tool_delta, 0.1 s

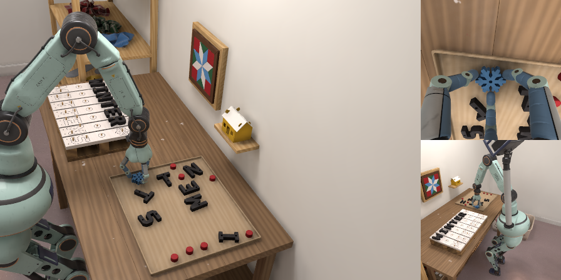R -170 1049 1199, 0 100 0, 100 0 6, 50, tips 0 -34 146, 28 16 146, -28 16 146. Base. Camera 1077, 6 58 81, 100 -9 0

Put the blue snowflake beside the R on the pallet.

R500500507500500500504t500499501i502501501m498501501
